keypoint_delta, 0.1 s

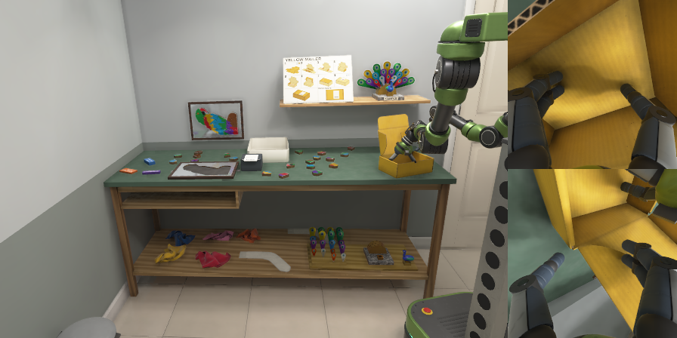R 878 590 1959, -66 74 16, -73 -57 -38, 84, tips 0 -51 146, 12 50 147, -12 51 147. L 783 684 1851, 1 100 2, -97 1 25, 84, tips 0 51 146, 12 -50 146, -12 -49 147. Base. Camera 703, -1 33 94, 100 4 0

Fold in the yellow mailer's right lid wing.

R499501500505502504497497500t500500500i500500500m500503499 L500516497495500501503501499t500500500i500501501m500499500 B500500500
